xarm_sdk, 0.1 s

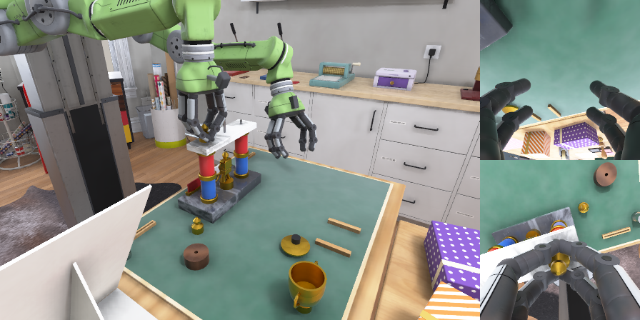R 554 -72 208, 0 0 -100, -28 -96 0, 0, tips 19 -4 146, 18 3 146, -18 2 146, -18 -5 145. L 670 151 113, 38 -20 -90, 48 88 0, 68, tips 18 42 146, 18 -42 146, -18 -42 147, -18 42 146. Base. Camera 935 -496 424, -50 74 -45, 83 56 -1
right.set_servo_cartesian([554.4, -71.8, 207.6, 179.9, -0.1, -16.5])
right.set_gripper_position(0)
right.move_thumb(19.2, -4.1, 145.6)
right.move_index(18.4, 2.7, 146.1)
right.move_middle(-18.4, 1.9, 145.5)
right.move_ring(-18.4, -5.1, 145.3)
left.set_servo_cartesian([669.8, 150.7, 112.7, 179.8, 25.6, 151.4])
left.set_gripper_position(457)
left.move_thumb(18.0, 41.8, 146.3)
left.move_index(18.4, -41.9, 146.2)
left.move_middle(-18.4, -41.9, 146.6)
left.move_ring(-18.4, 41.7, 146.5)
base.move(0.0, 0.0, 0.0)

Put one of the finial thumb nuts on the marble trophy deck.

right.set_servo_cartesian([553.0, -71.0, 208.2, 179.9, 0.0, -7.0])
right.move_thumb(18.2, -9.1, 145.6)
right.move_index(18.4, 7.7, 145.1)
right.move_middle(-18.4, 8.0, 145.5)
right.move_ring(-18.4, -9.1, 145.3)
left.set_servo_cartesian([669.3, 151.1, 113.0, 179.8, 25.7, 151.4])
left.move_thumb(18.0, 42.0, 146.3)
left.move_index(18.4, -42.4, 146.2)
left.move_ring(-18.4, 42.1, 146.5)
